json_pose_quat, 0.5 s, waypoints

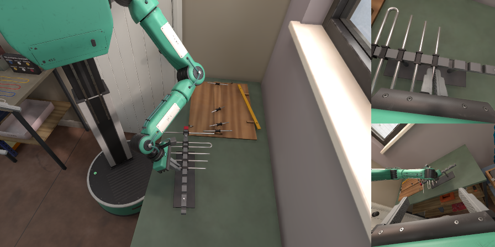R 363 -235 471, 33 82 -47, 74 -53 -41, 110. L 519 189 116, 32 50 -81, 84 -54 0, 6. Base. Camera 911 -9 908, -56 34 -76, 51 86 1
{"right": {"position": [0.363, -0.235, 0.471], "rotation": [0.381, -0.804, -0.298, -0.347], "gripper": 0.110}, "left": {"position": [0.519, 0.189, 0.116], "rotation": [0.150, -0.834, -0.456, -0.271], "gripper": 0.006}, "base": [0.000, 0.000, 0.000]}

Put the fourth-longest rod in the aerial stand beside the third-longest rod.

{"left": {"position": [0.519, 0.189, 0.115], "rotation": [0.148, -0.836, -0.456, -0.268], "gripper": 0.017}, "base": [0.000, 0.000, -0.001]}
